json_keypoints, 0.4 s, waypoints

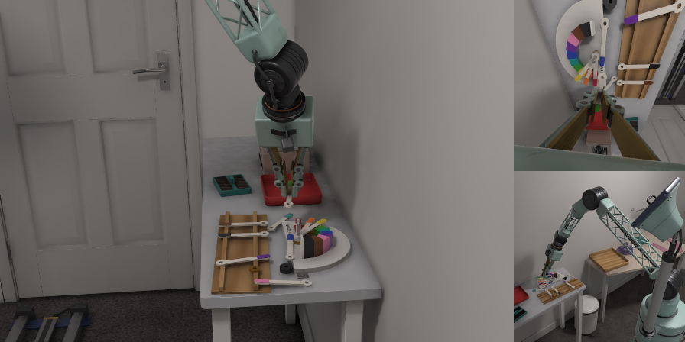R 888 292 127, 10 42 -90, -98 20 -1, 10. Base. Camera 723 -995 649, 6 93 -35, 100 -8 -2
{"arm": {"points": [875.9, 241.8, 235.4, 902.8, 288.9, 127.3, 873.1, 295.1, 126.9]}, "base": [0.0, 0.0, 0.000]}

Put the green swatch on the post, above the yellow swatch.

{"arm": {"points": [880.8, 227.3, 234.4, 922.6, 260.8, 126.1, 899.0, 276.9, 125.8]}}
